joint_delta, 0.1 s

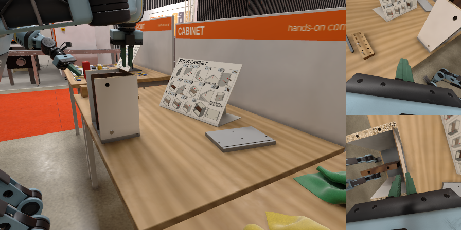R joints 123 21 -87 90 101 -87 -20, 510 -29 1042, 0 17 -98, 100 -1 0, 14. L joints 65 112 -69 132 136 -18 -62, 371 381 952, 56 -52 -65, -68 -73 -1, 0. Torso joints 429. Base. Camera 249 -887 1139, 45 83 -33, 88 -48 1

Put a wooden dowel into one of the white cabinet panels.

R498500499496500501496500 L493498507499495501507500 B502499500
